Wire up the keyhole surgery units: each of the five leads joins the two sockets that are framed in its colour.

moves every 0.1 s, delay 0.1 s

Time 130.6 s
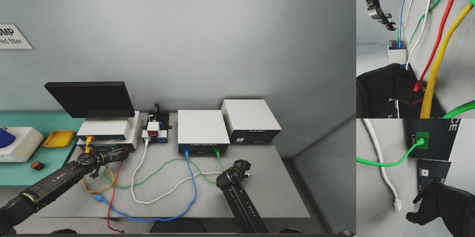C550 R583672310576564488515500599014t513521605i513558606m505536562r492534556l482533550e567627221 L426675336499570572400499499005t513472604i513447605m505462553r491464547l482465543e389602247 E500550

hold
hold
hold
hold
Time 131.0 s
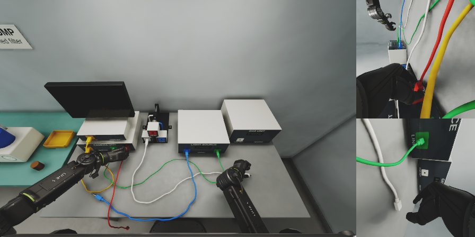C550 R583672310576564488515500599014t513521605i513558606m505536562r492534556l482533550e567627221 L426675336499570572400499499005t513472604i513447605m505462553r491464547l482465543e389602247 E500550

hold
hold
hold
hold
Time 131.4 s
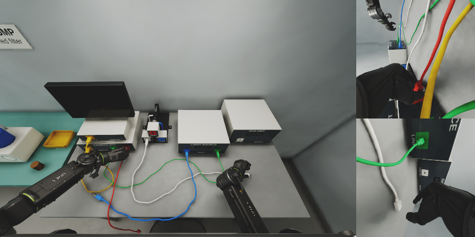C550 R583672310576564488515500599014t513521605i513558606m505536562r492534556l482533550e567627221 L426675336499570572400499499005t513472604i513447605m505462553r491464547l482465543e389602247 E500550

L499499505t502471486i505528486
L498499508t502469484i505530484
L498498511
L497498512i505531483
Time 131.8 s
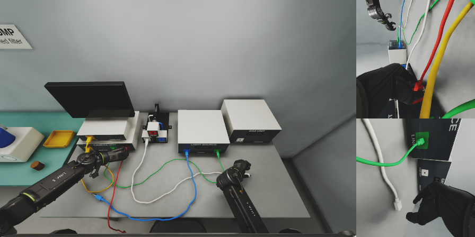C550 R583672310576564488515500599014t513521605i513558606m505536562r492534556l482533550e567627222 L426675337499570571400499499004t513471604i514447605m505462553r491464547l482465543e389602248 E500550

L497498512
L497498513
L496498514t503470485i505532483
R500501502500500500500 L496499514
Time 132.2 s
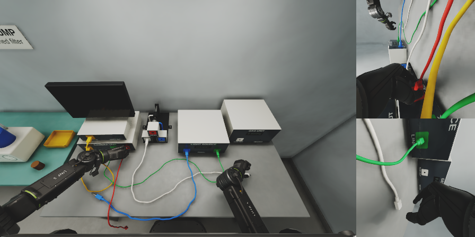C550 R583672310576564489515500599014t513521605i513558606m505536562r492534556l482533550e567627222 L425675339499570571400499500004t514470604i514447605m505462553r491464547l482465543e390602250 E500550

L496500514
L497500514
L497500514
L498501514
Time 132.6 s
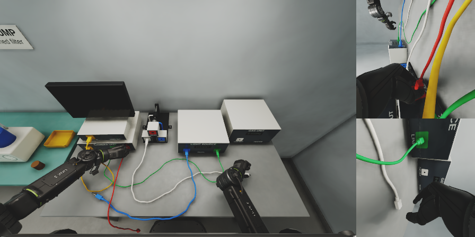C550 R583672311576564489515500599014t513521605i513558606m505536562r492534556l482533550e567627223 L425675340499570571400499500003t517470604i514446606m505462553r491464547l482465543e390602251 E500550

hold
hold
hold
hold
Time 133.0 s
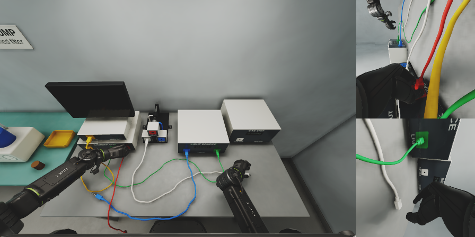C550 R583672311576564489515500599014t513521605i513558606m505536562r492534556l482533550e567627223 L425675341499570571400499500003t517470604i514446605m505462553r491464547l482465543e390602252 E500550

hold
hold
hold
hold
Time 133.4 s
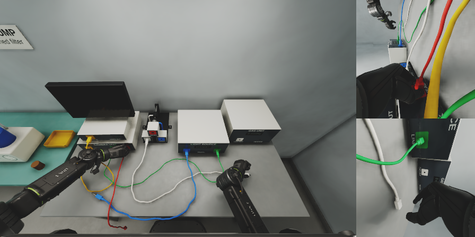C550 R583672311576564489515500599014t513521605i513558606m505536562r492534556l482533550e567627223 L425675341499570571400499500003t517470604i514446605m505462553r491464547l482465543e390602252 E500550

hold
hold
hold
L498500506t500472486i506532484
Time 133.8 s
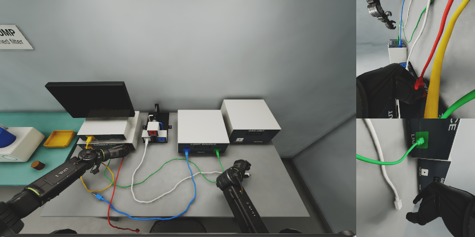C550 R583672311576564489515500599014t513521605i513558606m505536562r492534556l482533550e567627223 L425675341499570571400499500003t517470604i514446605m505462553r491464547l482465543e390602252 E500550

L499500501t499474487i505530485
L500500499
L500500498t499481492i503523491
Lt500493498i501508498
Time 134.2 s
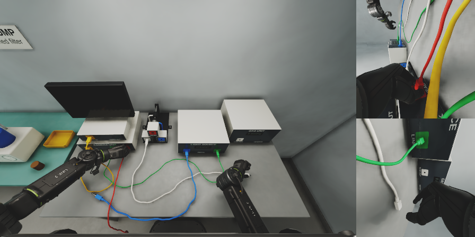C550 R583672310576564489515500599014t513521605i513558606m505536562r492534556l482533550e567627222 L425675340499570571400499499003t517470604i513446605m505462553r491464547l482465543e390602250 E500550

L500500499t500501500i497500500
Li494499500
R500499499 L500499497t500501500i498499500
L502500489502499500500t501502500i499499499
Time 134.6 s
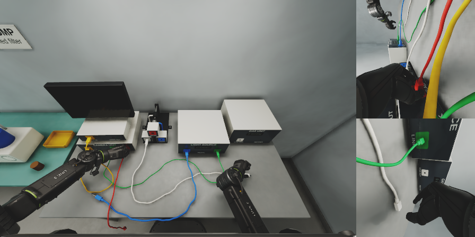C550 R583672310576564489515500599014t513521605i513558606m505536562r492534556l482533550e567627221 L425675339498570572400499499007t517472604i514444606m505462553r491464547l482465543e390602249 E500550

L503500481505499500500t500507500i499496499m500500501r500501501l500500501
L504500476506499499500t498507500m500501505l500501503
L504499476506499499500t496505501i499498500m500500505r500502505
L502499483i500501500m500500505r500501503l501501504
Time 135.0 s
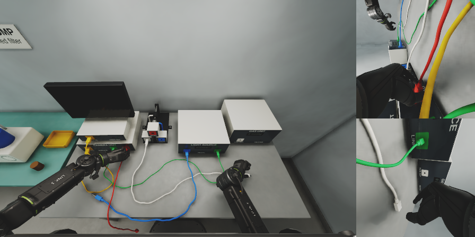C550 R583672310576564488515500599014t513521605i513558606m505536562r492534556l482533550e567627221 L426675334498567574400499498014t517478604i513440605m505463554r491465548l482466544e389602243 E500550

L501500491503500500500t498501500i500502500m500500505r500501506l501501503
Lm500500502l501501503
Lt499500500m500500502
Lm500500502
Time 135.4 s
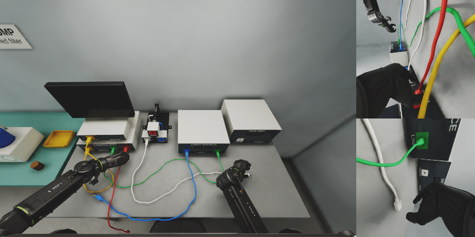C550 R583672310576564489515500599014t513521605i513558606m505536562r492534556l482533550e567627221 L426675331498564577400500497015t513480604i513441605m505463560r491466554l482467548e390603239 E500550

Lr500500501l500500501
hold
hold
L501499499
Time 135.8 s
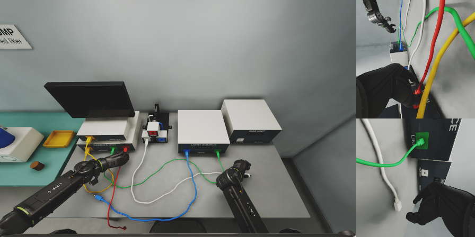C550 R583672310576564489515500599014t513521605i513558606m505536562r492534556l482533550e567627221 L426675331498564577400500498015t513480605i513441605m505463562r491466555l482467550e390603239 E500550

hold
hold
hold
hold
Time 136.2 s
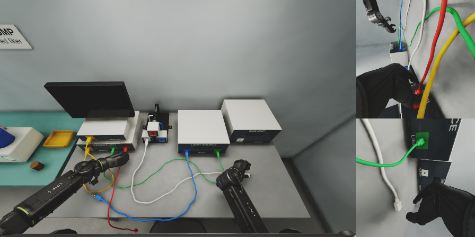C550 R583672310576564488515500599014t513521605i513558606m505536562r492534556l482533550e567627221 L427675331498564577400500498015t513480605i513441605m505463562r491466555l482467550e390603239 E500550

hold
hold
hold
hold
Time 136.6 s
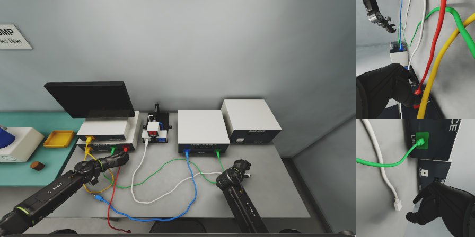C550 R583672310576564489515500599014t513521605i513558606m505536562r492534556l482533550e567627221 L427675331498564577400500498015t513480605i513441605m505463562r491466555l482467550e390603239 E500550

hold
L500498498t500497500i500503500
Lt500494500i500505500
Li500505500
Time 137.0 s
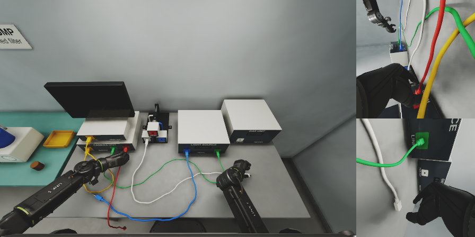C550 R583672310576564488515500599014t513521605i513558606m505536562r492534556l482533550e567627221 L427675331498564577400500498014t513479605i513442605m505463562r491466555l482467550e390603239 E500550

L501499499t500495500i500505500
Lt500495500i500505500
Lt500495500i500506500
Lt500495500i501506500
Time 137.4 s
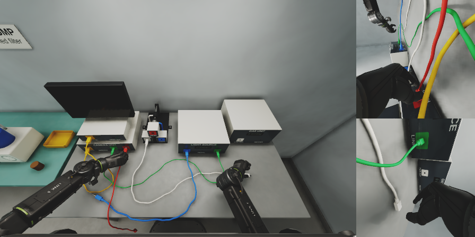C550 R583672310576564489515500599014t513521605i513558606m505536562r492534556l482533550e567627221 L426674331498564577400500498004t513473605i513448606m505463562r491466555l482467550e390603239 E500550

Lt500494500i501506500
Lt500499499
Lt501489496i502511496m500500499r500500499l500500499
Lt502477490i504523489m500500497r500500497l501500498
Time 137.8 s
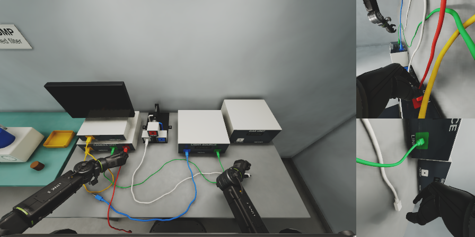C550 R583672310576564489515500599014t513521605i513558606m505536562r492534556l482533550e567627221 L426674330498564577400500498000t513470605i514453607m505463562r491466555l482467550e390603239 E500550

Lt503470486i505529484
Li505528485m500500497r500500498l501500498
Lm500500497r500500498l501500498
Lt503475489i505525487r500500498
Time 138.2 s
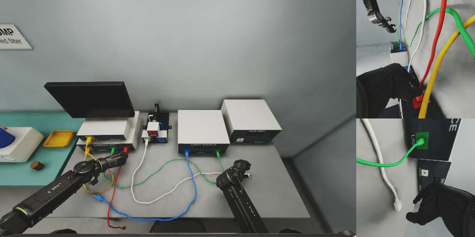C550 R583672310576564489515500599014t513521605i513558606m505536562r492534556l482533550e567627221 L426674330498564577400500498000t513467605i514454606m505463559r492466553l483467548e390603239 E500550

Lt502483494i503517493m500500497r500500498l500500498
Lt501490497i502511496r500500498l500500498
Lt501490497i502510497m500500498r500499498l500499499
Lr500499499
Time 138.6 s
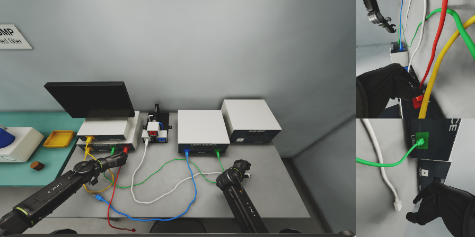C550 R583672310576564489515500599014t513521605i513558606m505536562r492534556l482533550e567627221 L426674330498564577400500498000t513468605i514454606m505463556r492466550l482467546e390603239 E500550

Lt501488496i502512496r500499500
Lt501486496i502514495r500499500l500499500
Lt501485495i502515494
Lt501484495i502516494r500499499l500499499
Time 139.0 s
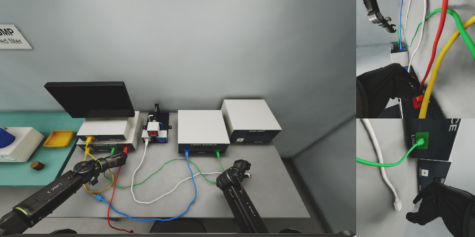C550 R583672310576564489515500599014t513521605i513558606m505536562r492534556l482533550e567627221 L426674330498564577400500498000t513468605i514454606m505463555r492465550l482466545e390603239 E500550

Lt501483494i502517493m500499499r500499498
Lt501484494i502516493l500500499
Lt501481493i502519492l500500499
L500499501t501487496i503513496
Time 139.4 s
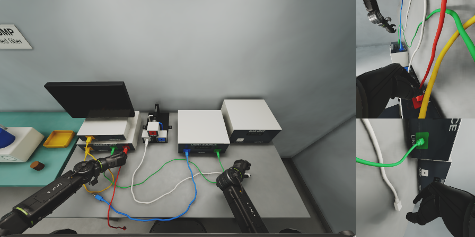C550 R583672310576564489515500599014t513521605i513558606m505536562r492534556l482533550e567627221 L426674330498564577400500498000t513468605i513454606m505462554r492464548l482465544e390603239 E500550

L500498502t501489496i502511496m500501501r500500501l500500501
L500498503m500501502r500501502
L500498505i500512496m500501503l501501502
L500499506r500501502
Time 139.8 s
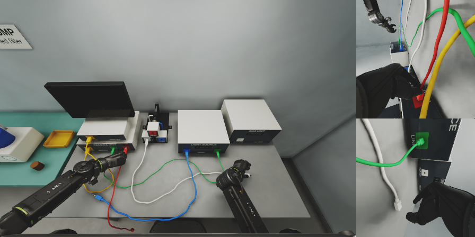C550 R583672310576564489515500599014t513521605i513558606m505536562r492534556l482533550e567627221 L426674331498564577400500498000t513464604i515456606m505463555r492465549l482465544e389603239 E500550

L499500506t501492497i501509496
L499500506t501491497i501511496l500500501
Lt501489496i501512495
Lt502487496i502513495
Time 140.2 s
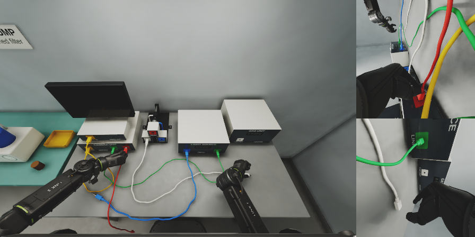C550 R583672310576564489515500599014t513521605i513558606m505536562r492534556l482533550e567627222 L426674332499564577400500498000t512464604i514457605m505463557r492466551l482466546e389603241 E500550

Lt503486495i503514494
Lt503485494i503515493l500500499
Lt503487495i503514494
Lt503484493i503517492m500500499r499499499
